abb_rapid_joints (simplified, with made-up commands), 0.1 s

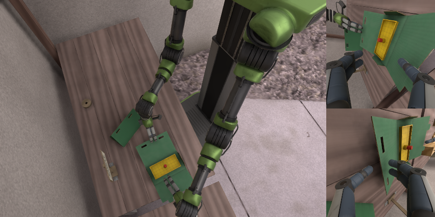R joints -30 10 81 -1 -89 -46, 502 89 897, 19 62 -76, 16 74 65, 35, tips 0 -26 146, 12 26 147, -12 26 147. L joints 29 34 50 8 -97 -117, 561 368 948, -7 -80 -60, -12 60 -79, 79, tips 0 49 146, 12 -47 147, -12 -48 147. Torso joints 763. Base. Camera 639 476 2194, -20 -35 -91, -82 57 -3
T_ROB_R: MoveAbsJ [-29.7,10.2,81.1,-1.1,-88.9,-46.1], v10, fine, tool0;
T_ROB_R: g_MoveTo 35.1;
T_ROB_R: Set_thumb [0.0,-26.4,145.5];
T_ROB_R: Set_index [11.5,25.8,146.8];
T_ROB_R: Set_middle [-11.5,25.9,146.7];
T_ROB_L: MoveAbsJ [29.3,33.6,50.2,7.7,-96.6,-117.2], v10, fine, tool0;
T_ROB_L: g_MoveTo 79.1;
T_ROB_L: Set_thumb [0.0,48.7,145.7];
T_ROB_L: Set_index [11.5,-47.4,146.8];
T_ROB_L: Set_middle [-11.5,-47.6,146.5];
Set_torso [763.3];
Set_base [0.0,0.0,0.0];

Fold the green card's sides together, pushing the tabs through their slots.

T_ROB_R: MoveAbsJ [-30.3,10.9,80.2,-1.1,-88.7,-45.4], v60, fine, tool0;
T_ROB_R: g_MoveTo 21.4;
T_ROB_R: Set_thumb [0.0,-21.4,145.5];
T_ROB_R: Set_index [11.5,20.8,146.8];
T_ROB_R: Set_middle [-11.5,20.9,146.7];
T_ROB_L: MoveAbsJ [25.3,29.5,60.2,2.1,-99.5,-116.1], v400, fine, tool0;
T_ROB_L: g_MoveTo 67.4;
T_ROB_L: Set_thumb [0.0,40.7,145.7];
T_ROB_L: Set_index [11.5,-39.4,146.8];
T_ROB_L: Set_middle [-11.5,-43.0,146.5];
Set_base [0.1,0.1,0.0];
